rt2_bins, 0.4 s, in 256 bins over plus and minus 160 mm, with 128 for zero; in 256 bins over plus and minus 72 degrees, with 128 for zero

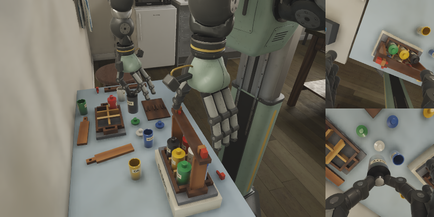R 441 -138 230, -4 5 -100, -58 81 6, 11, tips 0 -16 144, 23 78 145, 0 13 146, -23 78 145. L 455 264 364, 0 0 -100, 9 -100 0, 126, tips 0 76 145, 23 -74 147, 0 -74 147, -23 -74 147. Base. Camera 717 552 657, -42 -71 -57, -86 51 0

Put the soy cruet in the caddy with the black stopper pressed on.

0 164 51 142 128 128 93 255 128 128 128 128 128 128 128 128 128 128 128 128 128 128 128 128 128 128 0 128 128 128 128 128 128 128 128 128 128 128 128 128 128 128
